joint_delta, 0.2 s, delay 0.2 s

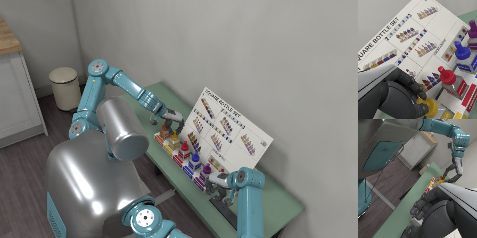R joints 113 73 -77 119 129 -81 -42, 390 -241 151, 0 1 -100, -3 100 1, 21, tips 15 29 124, 24 65 125, 7 65 126. L joints 136 50 -105 132 75 -64 69, 476 129 129, 5 -4 -100, -94 34 -7, 7, tips 16 -35 124, 24 -55 125, 6 -57 125. Torso joints 197. Base. Camera -148 -657 1092, 47 58 -66, 81 -59 6

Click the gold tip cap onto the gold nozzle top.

R498500499501499502500501t500501500i500500500m500500500 L531518506489550497456534t500518500i500480500m500481500 T501 B500500500
